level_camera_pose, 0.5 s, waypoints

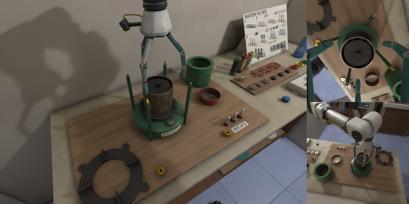R 1 291 429, 0 100 0, 46 0 89, 150, tips 0 -81 200, 70 41 200, -70 41 199. Camera 1322, -3 69 72, 100 5 0
R500573357500600500546500589150t500500500i500500500m500500500

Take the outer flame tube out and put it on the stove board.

R500583357500600500546500589124t500512501i489493500m511493500
